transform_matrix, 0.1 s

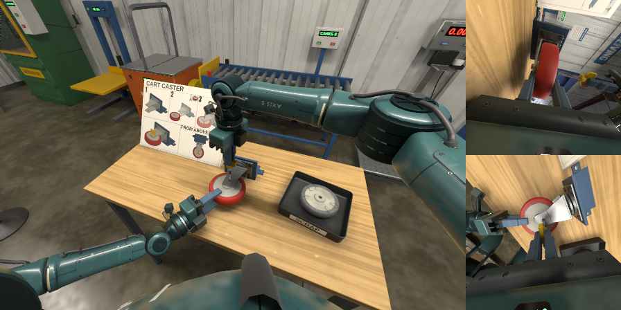R 503 60 180, 0 0 -100, 87 -49 0, 7. L 456 96 57, 77 -64 -4, 3 -2 100, 32. Base. Head 6 42. Camera 113 9 551, 74 8 -67, 11 -99 0
right matrix: 0.491 0.871 -0.004 0.503 0.871 -0.491 0.000 0.060 -0.002 -0.004 -1.000 0.180; gripper: 0.007
left matrix: 0.639 0.031 0.768 0.456 0.769 -0.017 -0.639 0.096 -0.007 0.999 -0.035 0.057; gripper: 0.032
base: 0.000 0.000 0.000
head: 0.107 0.731

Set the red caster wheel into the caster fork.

right gripper: 0.000
left matrix: 0.638 0.027 0.769 0.465 0.770 -0.014 -0.638 0.089 -0.007 1.000 -0.029 0.058; gripper: 0.000
head: 0.105 0.730
